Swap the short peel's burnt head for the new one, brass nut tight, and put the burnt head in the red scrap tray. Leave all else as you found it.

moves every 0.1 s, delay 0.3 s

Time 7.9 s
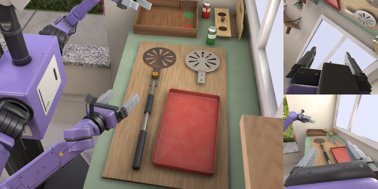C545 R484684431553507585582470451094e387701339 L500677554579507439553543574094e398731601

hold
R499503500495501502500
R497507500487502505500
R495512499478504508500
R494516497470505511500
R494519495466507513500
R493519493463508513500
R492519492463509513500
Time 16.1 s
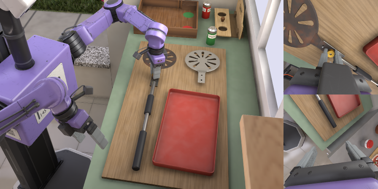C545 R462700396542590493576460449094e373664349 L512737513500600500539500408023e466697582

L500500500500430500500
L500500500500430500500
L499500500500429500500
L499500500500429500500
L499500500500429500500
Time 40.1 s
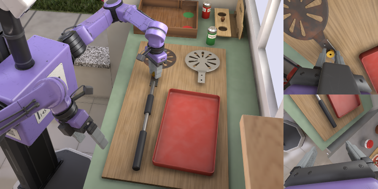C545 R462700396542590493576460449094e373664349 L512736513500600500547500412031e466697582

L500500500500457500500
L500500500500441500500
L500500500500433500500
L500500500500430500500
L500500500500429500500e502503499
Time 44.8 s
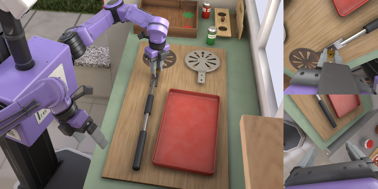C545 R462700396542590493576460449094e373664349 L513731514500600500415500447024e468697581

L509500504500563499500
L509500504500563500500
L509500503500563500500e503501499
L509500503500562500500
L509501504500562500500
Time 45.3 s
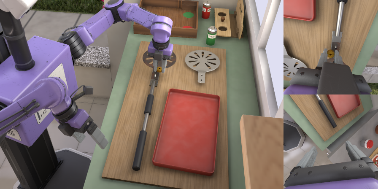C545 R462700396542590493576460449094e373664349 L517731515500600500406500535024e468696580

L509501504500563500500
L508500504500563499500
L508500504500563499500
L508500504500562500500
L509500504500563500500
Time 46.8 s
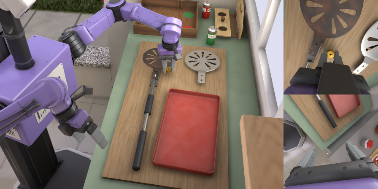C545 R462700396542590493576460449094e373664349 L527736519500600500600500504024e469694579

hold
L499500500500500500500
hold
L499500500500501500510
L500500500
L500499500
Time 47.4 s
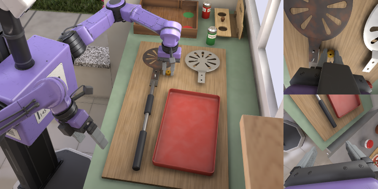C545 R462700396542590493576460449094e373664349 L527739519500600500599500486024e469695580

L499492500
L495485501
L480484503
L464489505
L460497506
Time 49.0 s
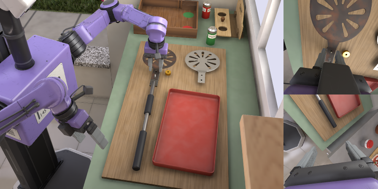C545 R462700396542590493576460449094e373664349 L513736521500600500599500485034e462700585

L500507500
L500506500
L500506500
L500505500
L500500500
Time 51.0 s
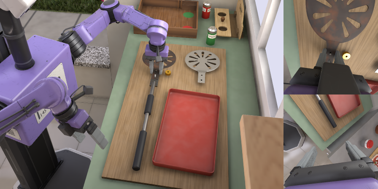C545 R462700396542590493576460449094e373664349 L514739521500600500599500486030e462700585

L500489500
L500486500
L500485500
L500485500
L500487500
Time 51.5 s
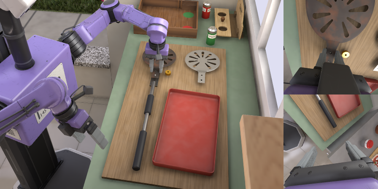C545 R462700396542590493576460449094e373664349 L514736521500600500599500486030e462699585

L500489500
L500492500
hold
hold
hold
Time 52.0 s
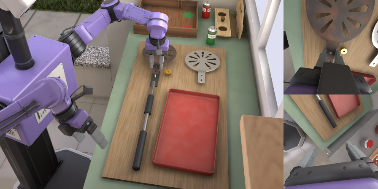C545 R462700396542590493576460449094e373664349 L514731521500600500599500486030e463698584

L502499492
L505498482
L510496465501501500500
L515495451
L518494438500502500500
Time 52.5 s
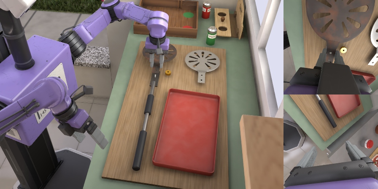C545 R462700396542590493576460449094e373664349 L514729520500600500599500486030e463697584

L520493432
L521494428499502499500
L521495427
L521497427499502499500e533488437
L521499427
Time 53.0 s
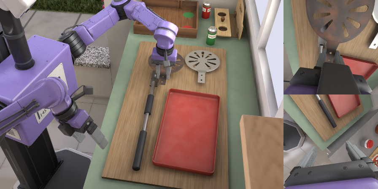C545 R462700396542590493576460449094e373664349 L521727497499600501599501484030e477686570

L521502427500502500500
L521504427
L521506427500502499500
L522507427
L521508428
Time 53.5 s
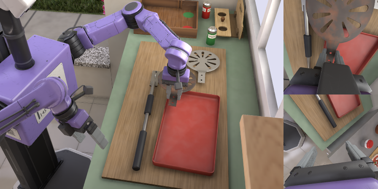C545 R462700396542590493576460449094e373663349 L530727467499600501598501482030e490680543

L520510433499501499500
L515516450
L509522469
L505523487
L502518497
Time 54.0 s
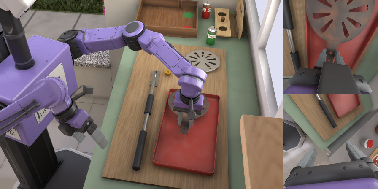C545 R462700396542590493576460449094e373663349 L538730436499600501598501480030e492682509

L501510500
hold
L500501500
hold
hold
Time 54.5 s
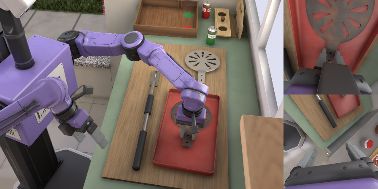C545 R462700396542590493576460449094e373663349 L540738431500600500598500480030e491687499

hold
hold
L500500500500500500515
hold
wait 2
L500495501
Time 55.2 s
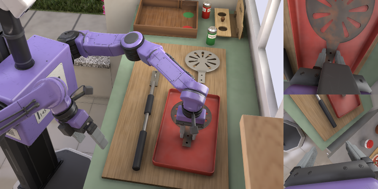C545 R462700396542590493576460449094e373663349 L540738431500600500598500480045e491687499

L500487500
L503477508499500498500
L507472520497500494500
L514472539495500488500
L520476555493499483500
L523480566491499480500
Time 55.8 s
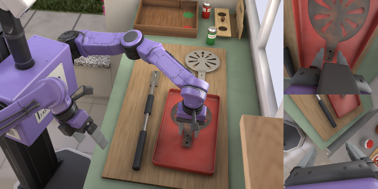C545 R462700396542590493576460449094e373663349 L541733432501600500598499480045e491685499

L524483571491498478500e497505592
L524486572492499481500e490510584
L523489573495499487500
L521496574498499497500
L519505575502498507500
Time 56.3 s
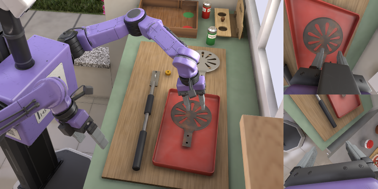C545 R462700396542590493576460449094e373664349 L550724457528595489594470483045e493681531

L517511575506498515500
L516514576508498520500
L514515574509499522500
L513514570509499522500
L510515556507499518500
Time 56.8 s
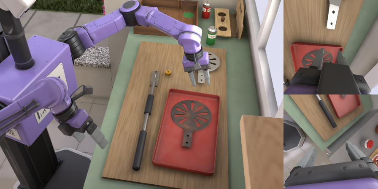C545 R462700396542590493576460449094e373664349 L559725492523597491596476484045e487684555

L506516536505499512500
L503515517
hold
L500504502
hold
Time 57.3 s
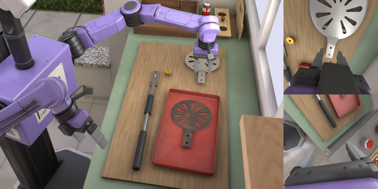C545 R462700396542590493576460449094e373664349 L563731513501600499599499485045e488684552

hold
hold
L501502499500499500493
L501506498
L501509499500499500500
L500511499500499500500
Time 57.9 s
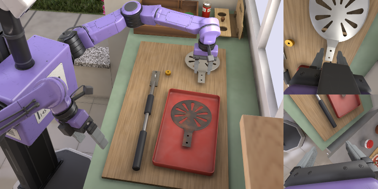C545 R462700396542590493576460449094e373664349 L563732514500600500599500485045e488685552

L500510500
L500508500
L500505500
L500503500
hold
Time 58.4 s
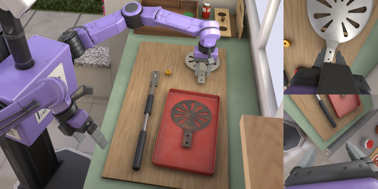C545 R462700396542590493576460449094e373664349 L563736513500600500599500486038e489686552

hold
L500500500500500500462
hold
hold
hold
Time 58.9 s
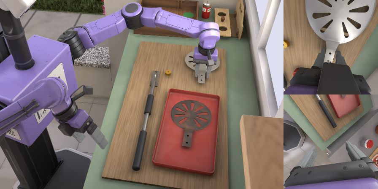C545 R462700396542590493576460449094e373664349 L563737513500600500599500486038e489687552

hold
L500498500
L500496500
L500493500
L499489500
L499486500
L500483500
L500484500
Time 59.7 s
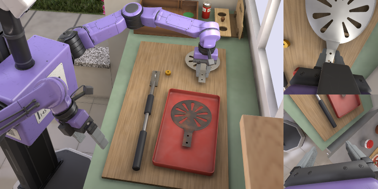C545 R462700396542590493576460449094e373664349 L563736513500600499599500486030e489686552

L500485500
L500489500
L500492500501500500500
hold
hold
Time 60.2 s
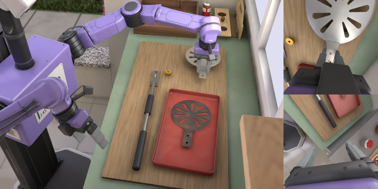C545 R462700396542590493576460449094e373664349 L563730513500600499599500486030e488684551

hold
L492498501
L482497503
L465496506500501500500
L451495508e476507544
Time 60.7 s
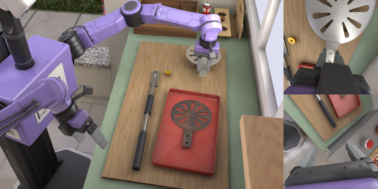C545 R462700396542590493576460449094e373664349 L563728513500600500599500486030e488683550

L438496510
L432498511500501501500
L428503511
L428507510501502501500
L432511510
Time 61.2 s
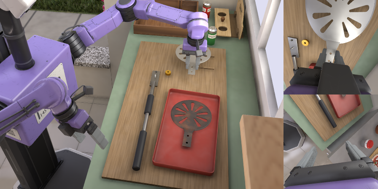C545 R462700396542590493576460449094e373664349 L549727516501600500599499486030e481684564

L439512509
L456514506500501502500
L474515503
L489511501
hold
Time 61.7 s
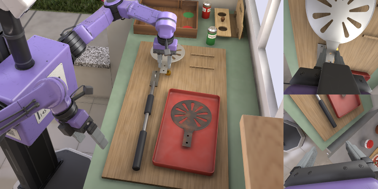C545 R462700396542590493576460449094e373664349 L520730520502600500599499484030e466695582

hold
hold
L500500501
L500500501501499500500
L500501501501498500500
L500503501
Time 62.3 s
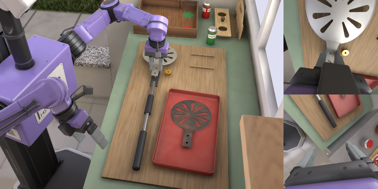C545 R462700396542590493576460449094e373664349 L513734521500600500599500483030e462699585

L500505500
L500507500
L500507500
L499507500
L499507500
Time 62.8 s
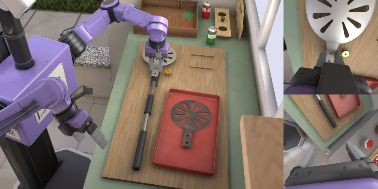C545 R462700396542590493576460449094e373664349 L513735521500600500599500485030e462699585

L499506500
L500506500500500500500
L500505500
L500505500
hold
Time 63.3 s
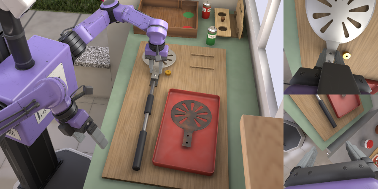C545 R462700396542590493576460449094e373664349 L513738521500600500599500485030e462700585

hold
L500500500
hold
hold
hold
hold
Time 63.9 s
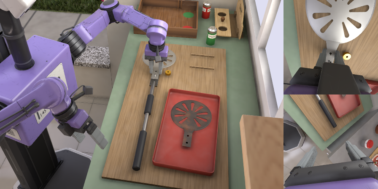C545 R462700396542590493576460449094e373664349 L513739521500600500599500485030e461700585

hold
L500500500500500500510
hold
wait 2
L500496500
L501488500
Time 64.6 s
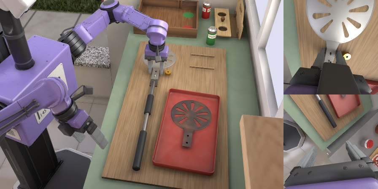C545 R462700396542590493576460449094e373664349 L513739521500600500599500485040e461700585

L511483499
L527485496
L537492494
L537499494
L526502496
L513501498
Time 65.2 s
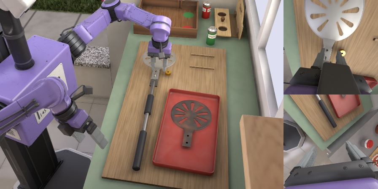C545 R461700396542590493576460449094e373664349 L518734521500600500599500485040e464697584

L504500499
hold
hold
hold
L501504499500500500494
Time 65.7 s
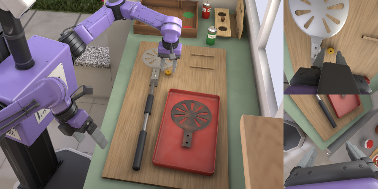C545 R462700396542590493576460449094e373664349 L527734519500600500599500485040e469692579

L501507499
L501511499
L500512499
L500510500
L500508500
hold
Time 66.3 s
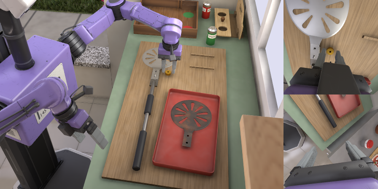C545 R462700396542590493576460449094e373664349 L527736519500600500599500485034e469693579

hold
hold
L500500500500500500466
hold
hold
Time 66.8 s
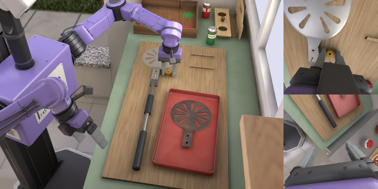C545 R462700396542590493576460449094e373664349 L527739519500600500599500485034e469693579

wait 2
L500498500
L500495500
L500491500
L500488500
L499486500
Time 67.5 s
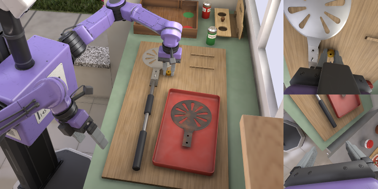C545 R462700396542590493576460449094e373664349 L527739519500600500599500485024e469693579

L499485500
L500486500
L500489500
hold
hold
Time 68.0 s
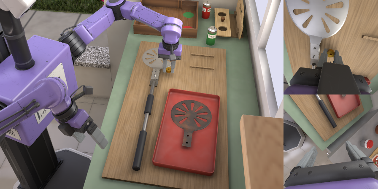C545 R462700396542590493576460449094e373664349 L527734519500600500599500485024e470692579

hold
hold
L499500499500489500500
L497500499500477500500
L495500498500460500500
L493499498500448500500
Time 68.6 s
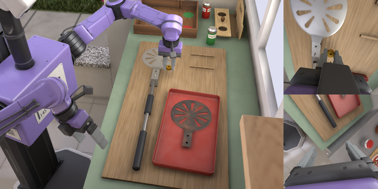C545 R462700396542590493576460449094e373664349 L527732519500600500599500485024e470691578

L493499497500440500500
L492500497500437500500
L492500497500436500500
L492500497500435500500
L492499497500435500500
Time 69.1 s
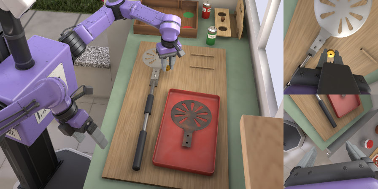C545 R462700396542590493576460449094e373664349 L525732518500600500591500540024e469692579

L492500497500435500500
L492500496500435500500
L492500496500435500500
L492500497500435501500
L492500497500435501500
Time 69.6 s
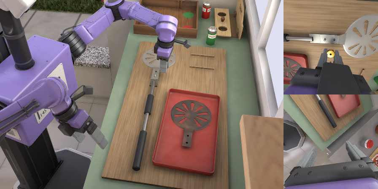C545 R462700396542590493576460449094e373664349 L522732517500600500520500598024e468693580

L493500497500435501500
L492499497500435500500
L492500497501435500500
L492500497500435500500
L492500497500435501500
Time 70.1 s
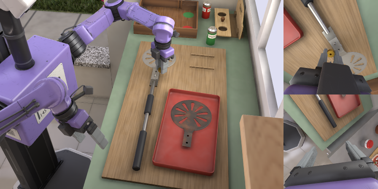C545 R462700396542590493576460449094e373664349 L519732515500600500431500572024e468694580

L492499497500435500500
L492499497500435501500
L493500497500437500500
L494500497500446500500
L495500498500459500500
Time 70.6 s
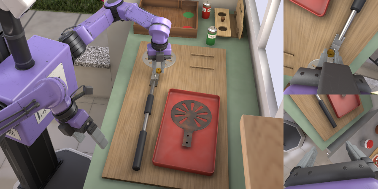C545 R462700396542590493576460449094e373664349 L515732514500600500401500485024e467695581

L497500499500475500500
hold
hold
hold
hold
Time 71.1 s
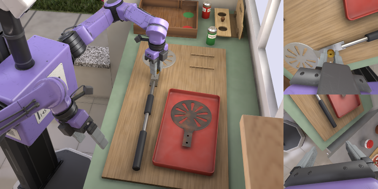C545 R462700396542590493576460449094e373664349 L513732513500600500437500423024e467695581

L499500501
L497501502
L496502503
L497504502
L499506501
L500507500
L500507500
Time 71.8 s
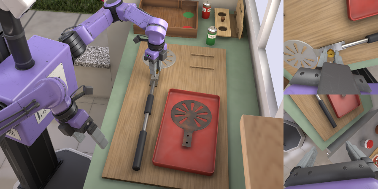C545 R462700396542590493576460449094e373664349 L512732514500600500439500421024e466696582

L500500500
hold
hold
hold
hold
